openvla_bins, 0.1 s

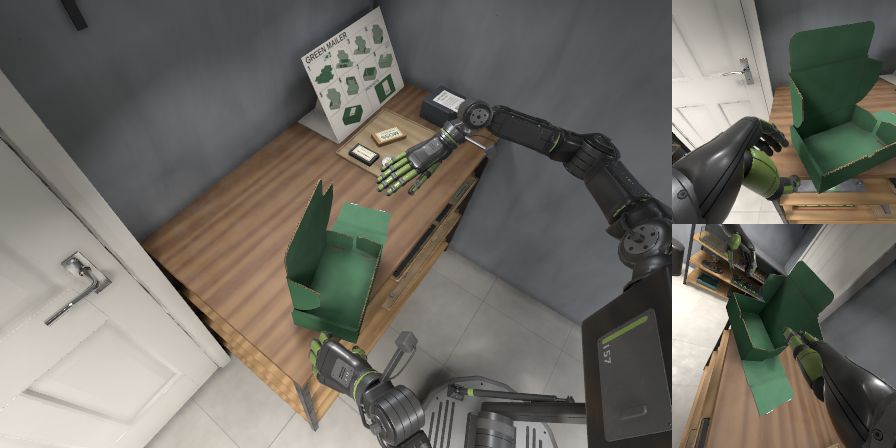R 202 -92 965, -16 63 76, -88 26 -40, 29, tips 56 104 74, 27 143 97, 4 153 102, -17 145 98, -39 123 85. L 12 245 763, 7 7 100, 93 36 -9, 45, tips 15 -17 124, 21 -77 125, 4 -77 125, -13 -78 122, -28 -79 110. Base. Camera 1770, 0 -58 -82

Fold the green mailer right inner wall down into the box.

128 128 128 128 128 128 78 128 128 128 128 128 128 128 128 128 128 128 128 128 128 128 135 113 138 109 127 136 119 128 128 128 128 128 128 128 128 128 128 128 128 128 128 128 128 128 128
